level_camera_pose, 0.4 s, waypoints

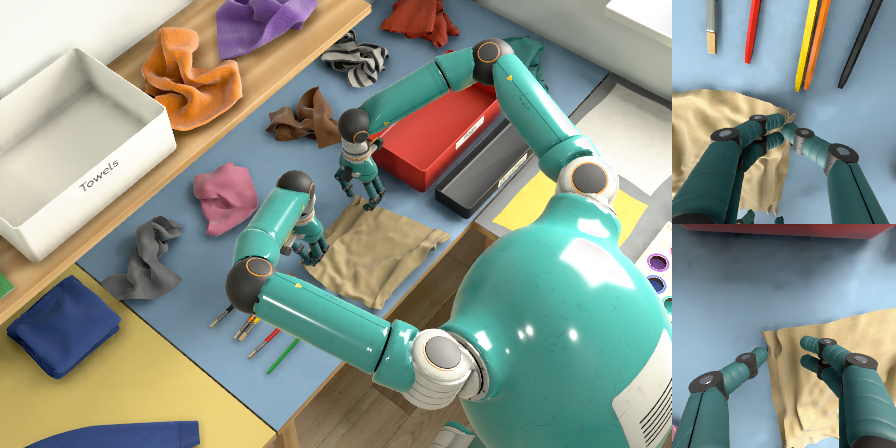R -6 1578 1170, 2 100 -3, 81 -4 -59, 35, tips 0 -27 146, 12 26 147, -12 26 146. L -122 1571 1012, 3 100 -1, -87 3 49, 0, tips 0 6 143, 12 -8 145, -12 -7 145. Base. Camera 1614, -3 82 57, 100 4 0
R499895542502600497581496441035t500500500i500500500m500500500 L469893503503600499413503549000t500500500i500500500m500500500 B500500500

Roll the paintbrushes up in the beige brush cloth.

R500897540502600497582497442035 L469893503503600499413503549001t500497499i500502499m500502499
